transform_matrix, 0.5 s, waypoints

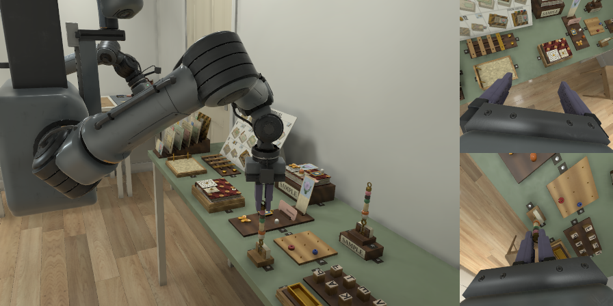R 474 -226 156, 0 0 -100, 92 -39 0, 13. L 369 386 279, 48 -33 -81, -50 -86 5, 94. Base. Camera 35 -955 572, 40 86 -31, 91 -42 2
right matrix: 0.387 0.922 0.002 0.474 0.922 -0.387 -0.001 -0.226 0.000 0.002 -1.000 0.156; gripper: 0.013
left matrix: 0.718 -0.500 0.484 0.369 -0.381 -0.864 -0.329 0.386 0.583 0.052 -0.811 0.279; gripper: 0.094
base: 0.000 0.000 0.000

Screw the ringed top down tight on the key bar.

right matrix: 0.705 0.710 0.001 0.475 0.710 -0.705 -0.002 -0.226 -0.001 0.002 -1.000 0.156; gripper: 0.008
